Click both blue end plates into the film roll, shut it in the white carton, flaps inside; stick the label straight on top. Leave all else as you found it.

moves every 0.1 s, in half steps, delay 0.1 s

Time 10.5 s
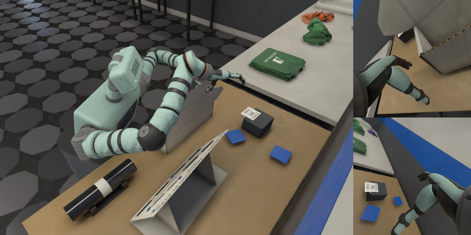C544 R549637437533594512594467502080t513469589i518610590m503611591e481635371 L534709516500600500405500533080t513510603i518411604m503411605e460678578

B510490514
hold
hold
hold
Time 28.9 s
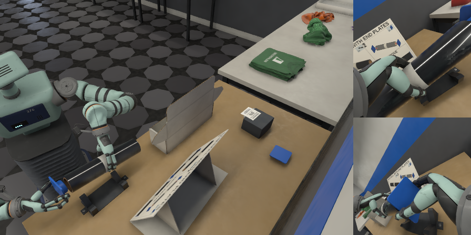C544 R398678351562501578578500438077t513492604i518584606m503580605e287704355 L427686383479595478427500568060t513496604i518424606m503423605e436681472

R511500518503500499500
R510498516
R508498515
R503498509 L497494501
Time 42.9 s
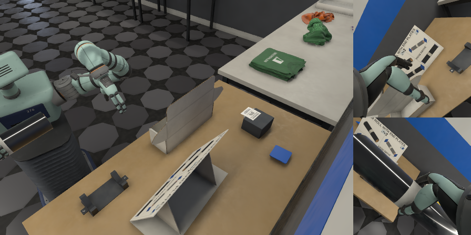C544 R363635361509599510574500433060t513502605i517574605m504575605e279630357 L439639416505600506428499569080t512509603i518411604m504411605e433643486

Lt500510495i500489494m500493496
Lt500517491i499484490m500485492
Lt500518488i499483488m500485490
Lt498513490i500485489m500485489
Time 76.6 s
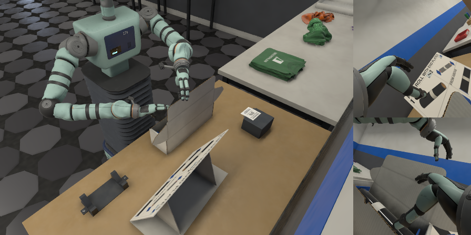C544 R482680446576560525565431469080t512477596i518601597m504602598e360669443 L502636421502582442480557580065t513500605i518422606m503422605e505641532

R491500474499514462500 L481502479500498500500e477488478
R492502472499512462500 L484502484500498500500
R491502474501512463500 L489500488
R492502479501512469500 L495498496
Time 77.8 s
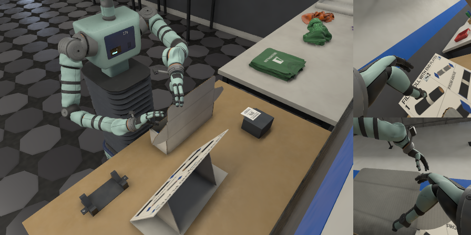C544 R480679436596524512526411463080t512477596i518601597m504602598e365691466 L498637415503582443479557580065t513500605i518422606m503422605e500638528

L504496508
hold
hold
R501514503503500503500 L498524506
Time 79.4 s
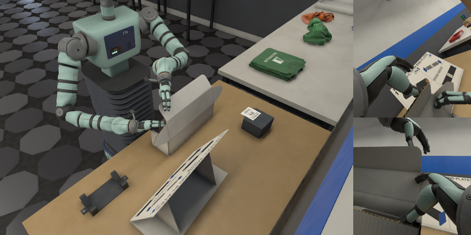C544 R482690435588543520546430445080t511480597i518601597m507599598e362685458 L485656430505576435481565574057t511492605i518422606m503422605e504660541

Rm494506500 L485548521471500491500t505513499
R501500496506502502500t503496498m493506499 L493550515468500490500t505514499
R500502494511508499500t503494496i500502498m492508496 L498552508466500489500t505516498
R494500494513514492500t503494496m492509495 L504548499474500490500t504517498
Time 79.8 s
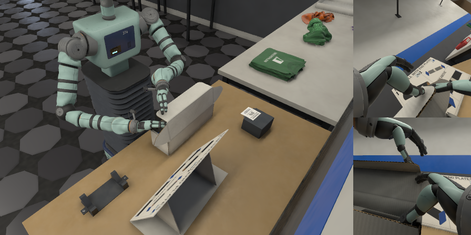C544 R482690435589542519544432442080t513477596i518602596m504600599e363687460 L483665432510558419487581557059t513493605i518422606m503422605e496676550

R487498494511518485500m493510495 L511544493482500492500t503517498
R485496495507520479500t502495496m497507496 L511530493489500495500t501515498
R484496499501518475500t501496497m501501499 L502516501t499512498
R489494503493510475500t500504502i500497502m505494502 L483494522t497507498
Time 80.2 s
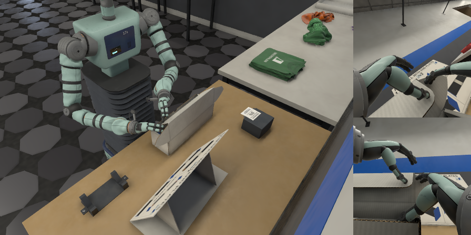C544 R479689433596527508525430434080t514475594i518603595m498609594e366696475 L484671431511551415490586550071t518506604i518422606m503422605e489682552

R492492506486504477500t499512506i500491504m505489504 L468480536t495504498
R496492505490502486500t500522509i499485506m503487504 L475484526t495501499
R499494504495502494500t500521508i499486505m501490503 L491492510t497494501
Rt499490495i500508496m501505498 Lt499491502
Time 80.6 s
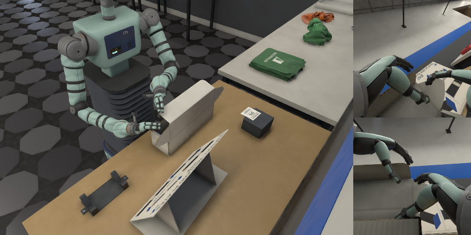C544 R478688433599516505515423438080t514492602i517590600m503596598e368699480 L479669436512551415490586550073t513508603i518422606m503422605e489684555

R499498502m501508498 L499496502t500492502
Lt500495501
Ri500505498
Rt500493497
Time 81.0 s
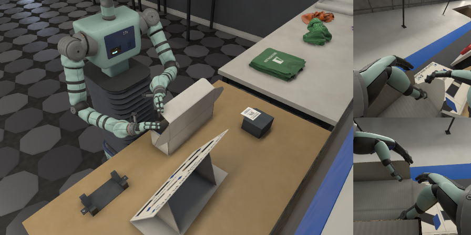C544 R478688433599516504515423438080t513479597i518603595m504604596e369698480 L479669436512550414490586550066t513500605i518422606m503422605e489684555

Rt500494496 L499496502
Rt500494496
Rt500495496 L499496502
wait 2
R499472502492500491500t499496498 L508492530497506501500e528500525
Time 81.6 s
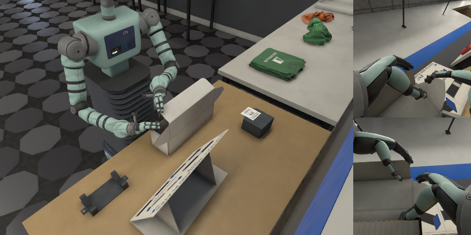C544 R478688433599516504515423438080t514475594i518604595m504604596e369699480 L479669436512550414490586550065t513500605i518422606m503422605e489684554

R496446499484500484500t499498499i500497502m500498502 L516486562496512505500e552500554
R480448490478498491500t499506505i500492506m500492506 L526484586496514507500e562498576
R459462477474498502500t500511507i500488508m500488508 L530482597494516505500t500498500i500502500m500503500
R443480461471498512500t500511507i500487508m500487507 L536484599496516505500t500496500i500504500m500505500
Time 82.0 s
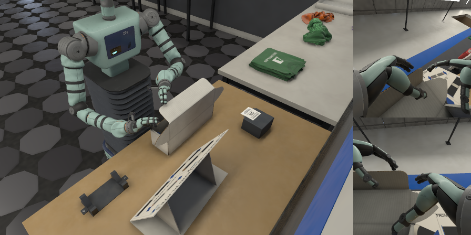C544 R474678430599512503512413451080t512477597i518598600m504597601e365696475 L484666453501548412492587548065t513500605i518422606m503423605e502684570

R436494449471498518500t500509505i500486506m500487504 L546488596496512507500t500496500
R444496437471498520500t500506503i500486503m500487501 L556492589496506507500t500499500i500499500m500501500
R461494431468498521500t500505502i500488501m500489500e472450437 L564496583498500506500t500493500i500504500m500502500
R481494425470498522500t500508503i500491499m500488500 L572502579500496506500t500499500i500501500m500501500
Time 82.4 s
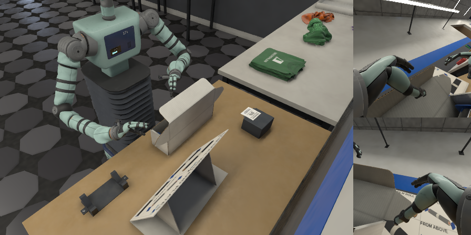C544 R462678416596527500526407473080t513487602i517579606m504581605e354686461 L496664472495546412490588547058t513496605i518424606m503426605e510681592

R505494422473498521500t500512502i500498499m500494500 L577504576500494506500t500493500i500505500m500503500
R542500431478498516500t500510502i500496500m500495500 L579502577498492506500t500501500i500501500m500499500
R572506443488498513500t500507501 L577502576498492506500m500499500
R573506460495500511500t500506500 L577504574498492506500i500499500
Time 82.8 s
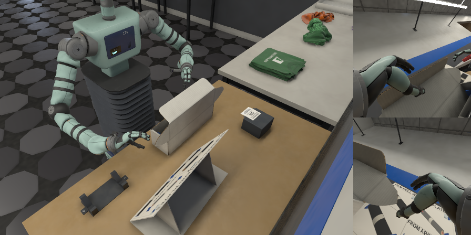C544 R470679400592539497538408489063t513498604i517574605m504574605e365676448 L513665489497546411483587546053t513493605i518428606m503427605e510677610

R556504476498500508500t500505500 L577504574498492506500
R530500491499500504500t500505500 L577502576501492504500
Rt500501500 L575504574501492504500
R499496504t500508500i500495500m500497500 L578508566499490504500
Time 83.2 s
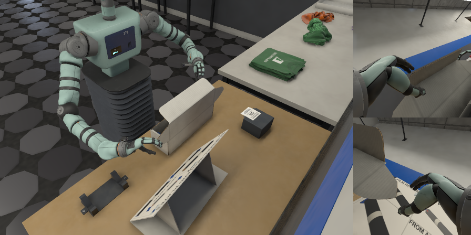C544 R478680397591542497541410490058t513503604i517573605m504574605e374674445 L530667505500546411478586545055t513494605i518427606m503427605e508672624

Rt500502500i501500500m500499500 L584516560500490500500
Rt500508500i500496500m500497500 L590524549499490496500e492504506
Rt500499500i500503500m500501500 L592530535500490494500e495516488
Ri500502500 L591534512499490491500e509516463
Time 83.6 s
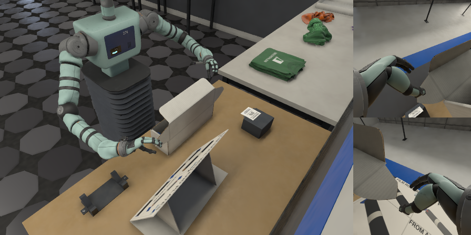C544 R478680397591542497542410490050t513509605i518570606m504572605e374674445 L550672515507546411476587543055t513494605i518427606m503427605e506672627

L586534487499492491500e521516439
L573526454499498489500
L556520427497502489500
L537512428499502491500
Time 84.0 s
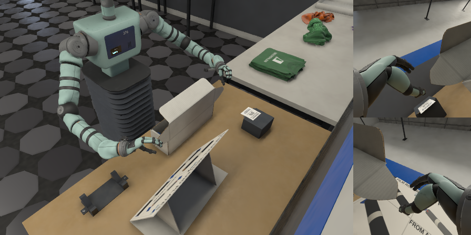C544 R478680397591542497542410490054t512506605i518573606m504573605e374674445 L567679506511543410483590541055t513494605i518427606m503427605e512675609

L524506445500500492500
R497496501500500500500 L511500470
hold
hold
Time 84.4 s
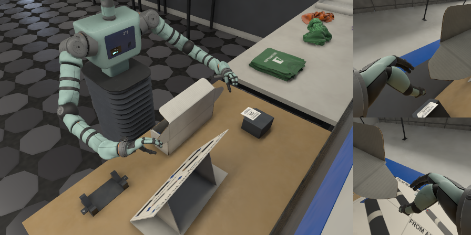C544 R478681396591542497542410490054t512506605i518573606m504573605e374674445 L570680498512542410486590541055t513494605i518427606m503427605e515675600

hold
hold
hold
R499498502 L498498499
hold
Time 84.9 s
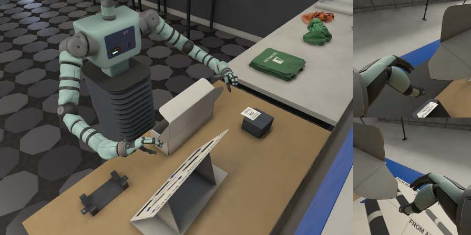C544 R478681397591542497542410490054t512506605i518573606m504573605e374674445 L570681498512543410486590541055t513494605i518427606m503427605e515675600

hold
hold
R515498511500498500500 L485498489
R527498521 L472498477498498499500
R514498529500498500500 L464498487
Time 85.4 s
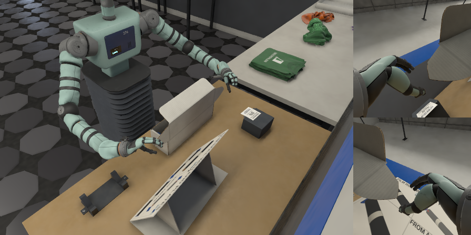C544 R480681398591542497542410490054t512506605i518573606m504573605e376674445 L568681496513543410486590541055t513494605i518427606m503427605e513676599

R497496537 L460496502500498500500
R484494539 L457494512
R479494540 L457492516
R481492542 L456490514
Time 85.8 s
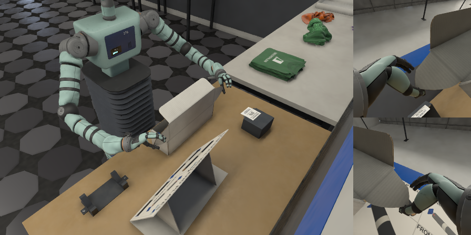C544 R479681406591542498542410490055t511505604i518573606m504573605e369677448 L560681497514543411485590541056t511496604i518427606m503427605e509680605

R485488541t502501500 L457488510t502498500
R487486540 L456486505
R492482539t503502500 L458484501t503497500
R501478538 L461478496499502502500
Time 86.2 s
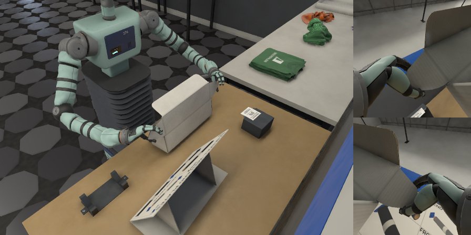C544 R476679414591542498542410490056t511504604i518573606m504573605e363679451 L551679498514542411485590541057t511496604i518427606m503427605e506681610

R507474538502498501500t504503501 L466472489t504497500
R512474535504498501500 L467472484501502503500
R515476532503500503500t504504501 L469476480503500503500t504496501
R523482532503502509500 L471482472509498505500
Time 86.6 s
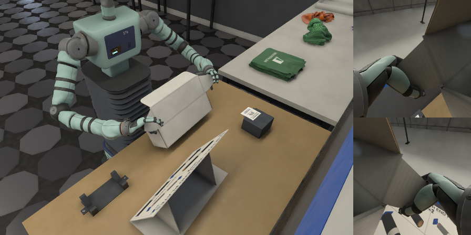C544 R478674422590543499543410489057t512503604i518573606m504573605e362677450 L543674496513544411484590542056t512496604i518427606m503427605e507680611

R530488532505504516500 L473490466515496507500
R531496528509506519500t506505501 L477498468517494512500
R526506523511508518500t507503501i500502500m500502501 L483506474517492514500t505498500i500498500m500498500
R510512516508506509500t505501500m500502500 L487512490508494509500t503500500
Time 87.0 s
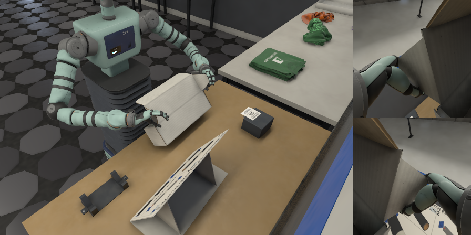C544 R484673428584554498553417483053t513507605i518573606m504573605e364669443 L538673489512554417477583551053t513493605i518427606m503427605e515673608

R494516513503502497500t503497500i500503500m500503500 L486516504497498503500t502503500i500497500m500497500
R483516516498498487500 L483514514487502496500t501504500
R478514516492496479500t498495500i500503500m500502500 L481514519481504488500t498505500i500498500
R481516515488494477500t497495499m500502500 L481516519479504485500t497505500i500498500m500498500
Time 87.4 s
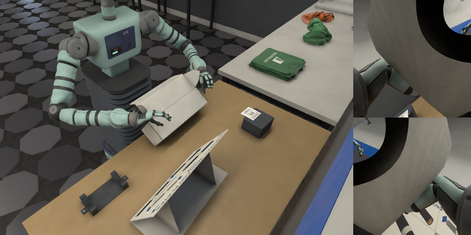C544 R483677431586551499550415483058t516505605i518576606m504576605e362679451 L535677490513550415476585547058t515495605i518424606m503424605e506682609

R483518514488496479500t497495499i500503500m500503500 L484518516479504485500i500498500m500498500
R481520513489496480500 L485520514483504486500t499503500i500497500m500497500
R482518511486496483500t499497500i500502500m500503500 L486520517486504485500t500503500i500496500m500496500
R485514508479492493500t499497500i500502500e505514518 L491514516495508477500t500503500e480512498
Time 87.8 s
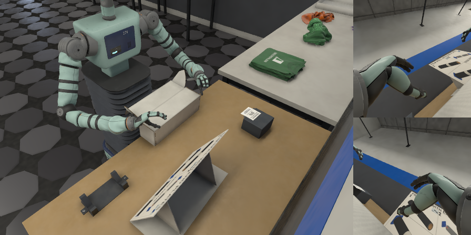C544 R479681434593537498536407493066t513500604i518579606m504579605e363689463 L532681493514537408488593535066t513500605i518421606m503421605e493692607

R484510503472488502500 L495508515505512472500e512490508
R486506498469486507500 L500506515511514470500e533476516
R489502496470488509500 L502504513513512471500
R492500498481494507500 L502500507510508482500
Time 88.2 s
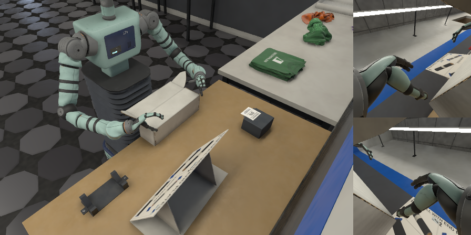C544 R476684434593538498538409516070t513497604i518581606m504580605e361686459 L531684496514537408511591539071t513503605i518419606m503419605e497688610

hold
L499496502500500500500
hold
hold
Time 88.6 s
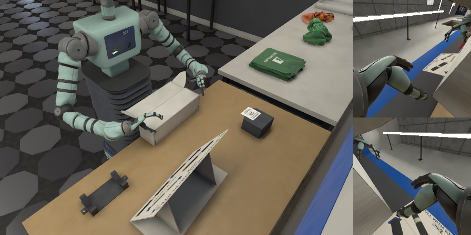C544 R476684434592539498539410521070t513497604i518581606m504580605e361685458 L531684497514539409517590541071t513503605i518419606m503419605e499687611

L497498501
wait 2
L497496503
hold
L497498501
hold
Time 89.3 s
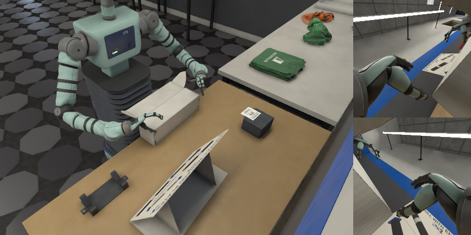C544 R476684434592539498539410521070t513497604i518581606m504580605e361685458 L531684497514539409517590541071t513503605i518419606m503419605e498687611

R492498493 L506498508
R479498479 L518498522
R472500470 L527500534
R468500469 L529500536
